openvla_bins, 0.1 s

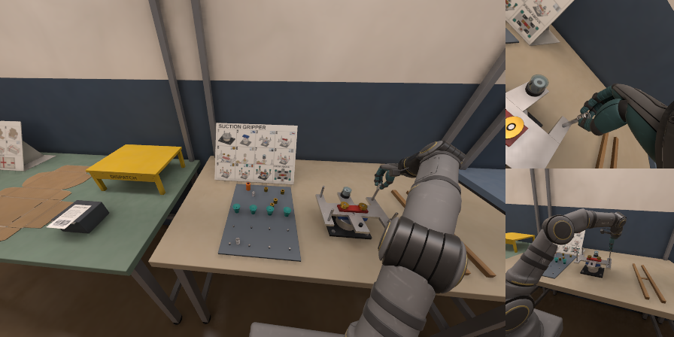R 474 61 624, 1 82 58, 8 -58 81, 5, tips 13 30 104, 20 47 105, 5 47 105. Base. Camera 562, 0 -82 -57

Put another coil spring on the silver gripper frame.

128 129 129 128 128 128 0 128 128 128 128 128 128 128 128 128 128 128 128
